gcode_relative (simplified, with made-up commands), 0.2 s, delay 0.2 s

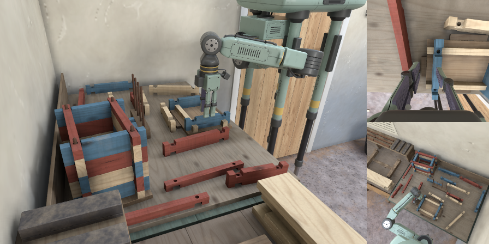R 564 264 922, 1 -1 -100, 3 -100 1, 39. Base. Camera 963 1061 1340, -32 -82 -47, -93 35 1

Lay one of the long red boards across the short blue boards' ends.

G91 G1 X21.5 Y25.4 Z-4.0 A0.0 B0.0 C1.6 S38.5
